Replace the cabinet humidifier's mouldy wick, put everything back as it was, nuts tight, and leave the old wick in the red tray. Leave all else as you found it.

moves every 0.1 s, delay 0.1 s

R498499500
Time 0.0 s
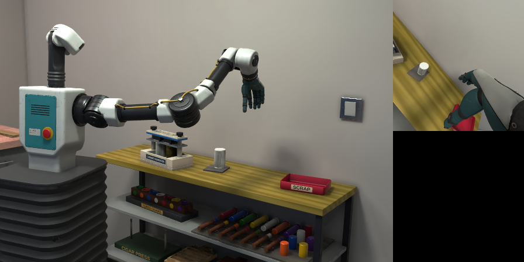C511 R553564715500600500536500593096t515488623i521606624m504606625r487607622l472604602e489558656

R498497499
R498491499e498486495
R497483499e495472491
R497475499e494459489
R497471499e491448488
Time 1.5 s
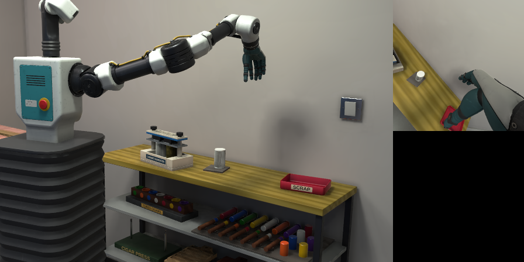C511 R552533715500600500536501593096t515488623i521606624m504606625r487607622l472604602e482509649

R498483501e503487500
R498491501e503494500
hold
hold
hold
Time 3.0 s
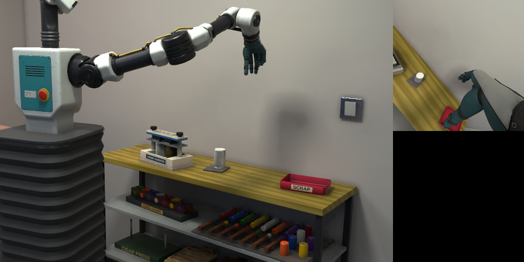C511 R553528715500600500536500593096t515488623i523606624m506606625r489540570l479538570e483505649

Rr501500496l500501491
Rl500501497 B500501500
B499507498
Rl501500498 B499518494
B498530490
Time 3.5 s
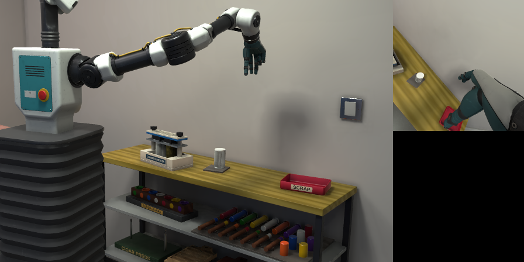C511 R551529714499600500537501593096t515488623i523606624m506606625r490540567l478539561e479504649

B497542486
B496552483
R492498499 B496558481
B497562480
R499503498 B497563479
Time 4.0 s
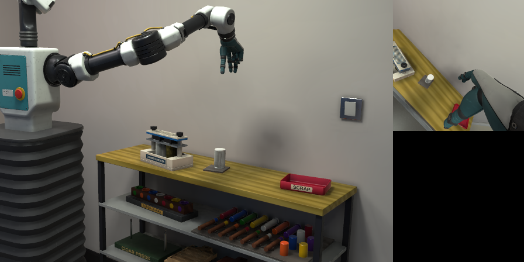C511 R524528712500600500542500591096t515488623i523606624m506606625r491540566l479539560e451505650

B496562479
R501501501 B496558481
B497552483
B497544486
B497534489
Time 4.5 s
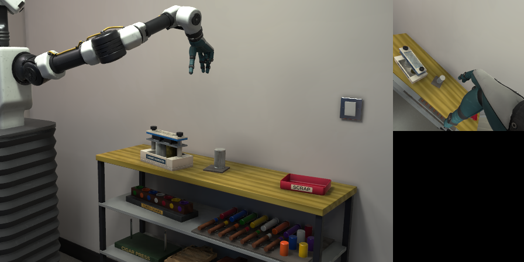C511 R497528710500600500549500587096t515488623i523606624m506606625r491540566l479539560e420505654

B498522493
hold
hold
hold
hold
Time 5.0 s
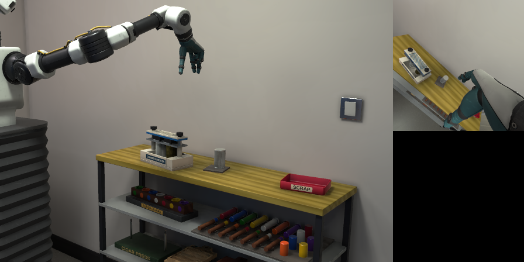C511 R494529709500600500550500587096t515488623i523606624m506606625r491540566l479539560e415505655

hold
hold
hold
hold
hold
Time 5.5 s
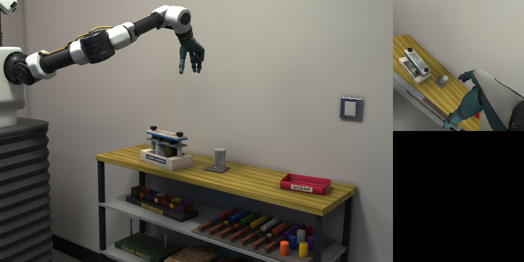C511 R493528710500600499549500587096t515488623i523606624m506606625r491540566l479539560e415505655

hold
hold
hold
R497500501
R497505502499500500500
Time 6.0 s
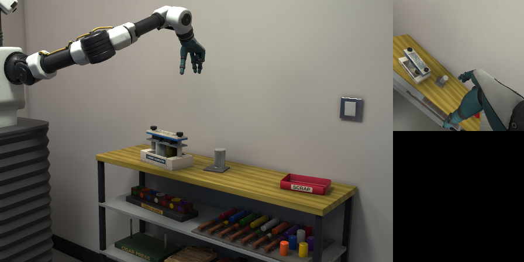C511 R493528710500600500550500587096t515488623i523606624m506606625r491540566l479539560e415505655

R499513503498501501500
R500521505498502502500
R500529508497502503500
R499536511496502504500
R498541514495503503500
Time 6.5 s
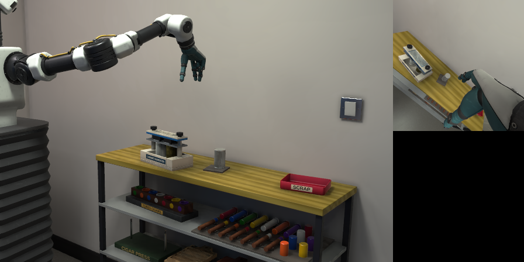C511 R494540712496600496552506586096t515488623i523606624m506606625r491540566l479539560e417513656

R496545518495503503500
R495547523496503502500e510545513
R493547525495504502500e508547515
R490546531496504501500e506552518
R488544535497504500500
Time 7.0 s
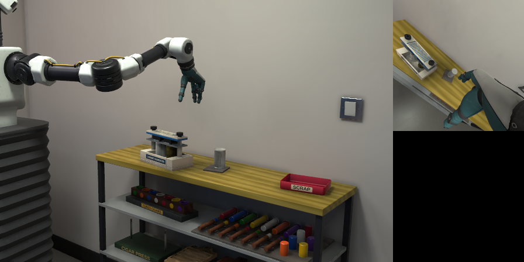C511 R492562723491599488556514581096t515488623i523606624m506606625r491540566l479539560e422534662

R486541538498505499500
R484536541499505498500
R482531543500506497500
R480525543502506496500
R479519542503506496500
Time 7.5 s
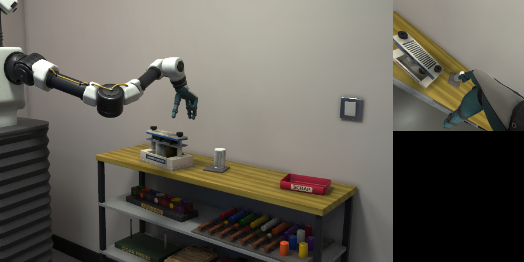C511 R485580742493599489564513576096t515488623i523606624m506606625r491540566l479539560e420557676

R479513539504506496500
R480509536504506497500
R481505533505506497500
R482502528505505497500
R484500523504505498500
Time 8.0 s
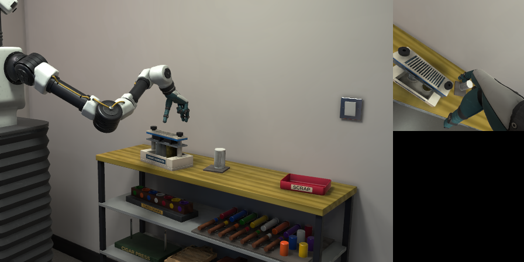C511 R476585760498600496571504570096t515488623i523606624m506606625r491540566l479539560e415572688

R487499517503504498500
R491498512503503499500
R494498507
hold
hold
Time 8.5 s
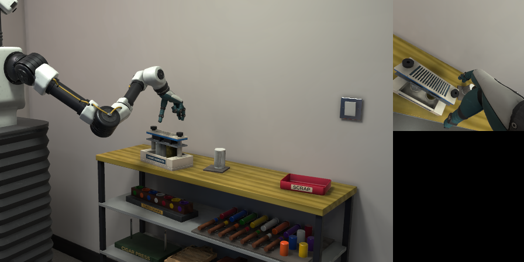C511 R472585765500600500574500567096t515488623i523606624m506606625r491540566l479539560e412576693

hold
hold
hold
R498497500
R497496500
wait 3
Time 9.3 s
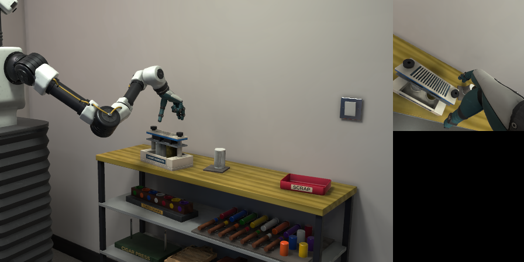C511 R472584765500600500574500567096t515488623i523606624m506606625r491540566l479539560e412576693

R501500500500506500500t500510501i500486501m500489500
R504502500500513499500t500512501i500485501m500488500
R506505501500519499500t500513501i501487500m500488500
R506506502500521500500t500512500i501489500m500488500
R506506502500522500500t500513500i500488500m500488500
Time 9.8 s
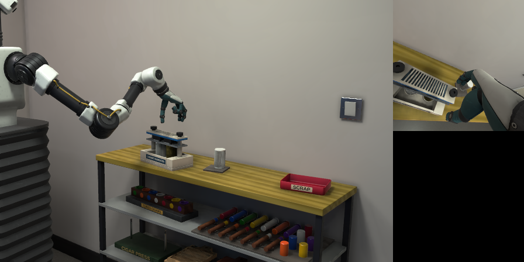C511 R474587765500600500587500550072t515503624i524588625m506592625r491540566l479539560e409580700

R507506502499522500500t500512500i500495500m500488500
R507506501499522500500t500504500i500495500m500495500
R507506501500521500500t500503500i500498500m500496500
R507506501500522499500t500503500i500497500r500500499
R507506501500522499500t501518498i499491499m500491498r500500497l500500498
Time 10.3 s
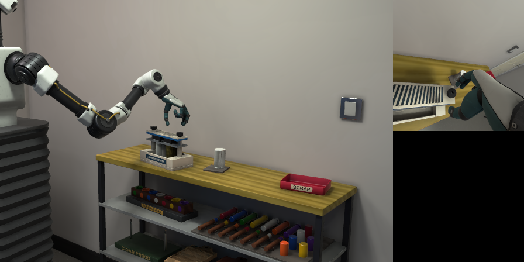C511 R479590766500600500599500515051t515513624i524579625m506580625r491540566l479539560e405582713

R507505501499522499500t500506499i500496499m500496499r500500499l499500500
R507505501499521500500t500497500i500502500m501501500r500500501l500500501
R506505501500520500500
R505504500500517500500
R502502499500510499500
